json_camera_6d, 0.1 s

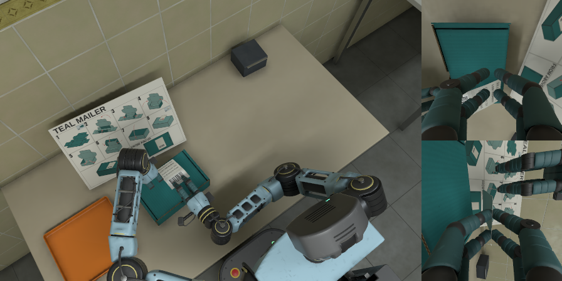R -103 143 1214, -62 -63 47, -12 -51 -85, 0, tips 18 -5 130, 19 6 130, -19 5 131, -19 -7 131. L -202 119 1211, 7 29 95, -63 -73 27, 5, tips 18 11 131, 19 -11 131, -19 -10 131, -19 11 131. Base. Camera 1331, -1 -40 -92
{"right": {"position": [-0.103, 0.143, 1.214], "rotation": [-0.777, 0.580, -0.243, -0.118, -0.514, -0.850], "gripper": 0.000, "thumb": [0.018, -0.005, 0.130], "index": [0.019, 0.006, 0.130], "middle": [-0.019, 0.005, 0.131], "ring": [-0.019, -0.007, 0.131]}, "left": {"position": [-0.202, 0.119, 1.211], "rotation": [-0.777, 0.616, -0.132, -0.626, -0.732, 0.268], "gripper": 0.005, "thumb": [0.018, 0.011, 0.131], "index": [0.019, -0.011, 0.131], "middle": [-0.019, -0.010, 0.131], "ring": [-0.019, 0.011, 0.131]}, "base": [0.000, 0.000, 0.000]}

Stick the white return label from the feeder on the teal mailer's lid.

{"right": {"position": [-0.103, 0.143, 1.215], "rotation": [-0.777, 0.581, -0.242, -0.119, -0.514, -0.850], "gripper": 0.000, "thumb": [0.018, 0.006, 0.125], "index": [0.019, -0.010, 0.122], "middle": [-0.019, -0.014, 0.120], "ring": [-0.019, 0.011, 0.121]}, "left": {"position": [-0.202, 0.119, 1.211], "rotation": [-0.777, 0.615, -0.133, -0.626, -0.732, 0.268], "gripper": 0.005, "thumb": [0.018, 0.011, 0.131], "index": [0.019, -0.011, 0.131], "middle": [-0.019, -0.011, 0.131], "ring": [-0.019, 0.011, 0.131]}, "base": [0.000, 0.000, 0.000]}
